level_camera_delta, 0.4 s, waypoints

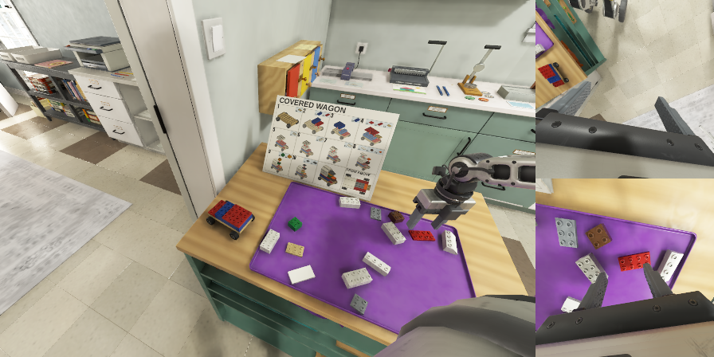R 447 498 356, -1 100 0, 100 1 -1, 61. L -395 138 90, 0 100 0, -91 0 -41, 110. Base. Head -24 42. Camera 560, 0 67 74, 100 0 0

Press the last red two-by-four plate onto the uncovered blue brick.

R521510499500506499500 L500500500 B500500500
